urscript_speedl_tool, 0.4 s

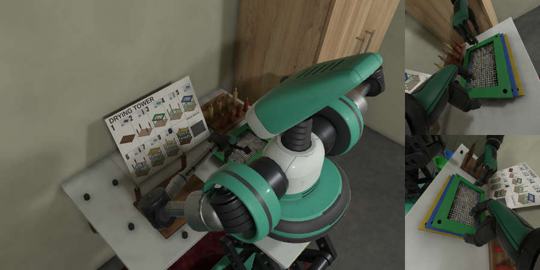R 289 1056 1088, -6 100 -3, -85 -6 -53, 48, tips 14 15 124, 24 78 126, 6 78 125, -10 41 65, -22 39 59. L 128 1060 928, 2 100 5, -36 6 -93, 53, tips 15 -13 124, 24 -81 125, 7 -81 125, -10 -40 66, -22 -39 60. Base. Camera 1139, 1 71 70, 100 -2 0

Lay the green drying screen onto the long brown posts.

speedl(in_tool([0.005, -0.012, 0.058, 0.00, 0.00, 0.00]), a=5) # right
rq_move(127) # right
set_thumb([0.000, 0.000, 0.000]) # right
set_index([0.000, 0.000, 0.000]) # right
set_middle([0.000, 0.000, 0.000]) # right
set_ring([0.000, 0.000, 0.000]) # right
set_little([0.000, 0.000, 0.000]) # right
speedl(in_tool([0.001, -0.002, 0.073, 0.00, 0.00, 0.00]), a=5) # left
rq_move(114) # left
set_thumb([0.000, 0.000, 0.000]) # left
set_index([0.000, 0.000, 0.000]) # left
set_middle([0.000, 0.000, 0.000]) # left
set_ring([0.000, 0.000, 0.000]) # left
set_little([0.000, 0.000, 0.000]) # left
set_base([0.000, 0.000, 0.000])
